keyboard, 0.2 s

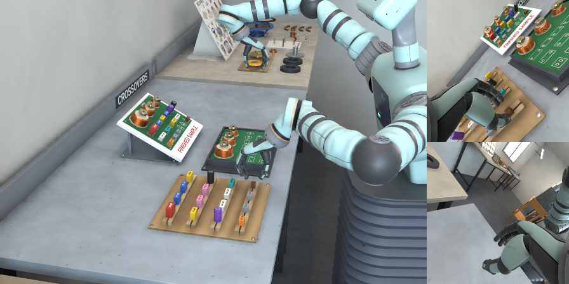R 155 544 1878, 0 100 0, 100 0 -4, 39, tips 12 13 105, 18 65 105, 3 65 105. L 108 637 1208, 0 100 -1, 98 0 -22, 24, tips 13 -21 104, 20 -57 105, 5 -57 105. Base. Camera 1538, 0 41 91, 100 -1 0

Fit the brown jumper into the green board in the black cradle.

L> f3 z4 thumb 0 3 1 index 0 -3 1 middle 0 -2 0
